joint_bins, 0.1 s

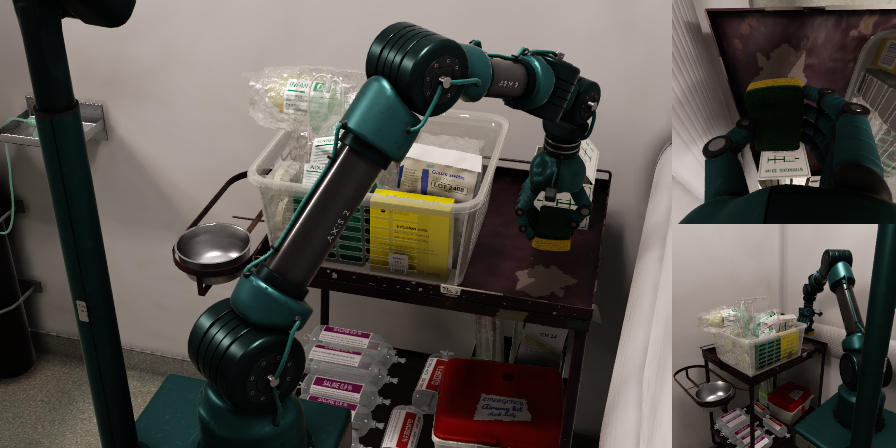R joints 37 36 83 -8 60 -120, 545 -359 950, 5 4 -100, 0 100 4, 44, tips 0 -35 145, 35 26 147, 12 27 147, -12 27 147, -35 27 147. Camera -924 -443 1822, 81 26 -52, 30 -95 -2

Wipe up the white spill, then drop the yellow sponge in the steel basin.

127 120 129 132 127 126 60 128 128 128 128 128 128 128 128 128 128 128 128 128 128 128
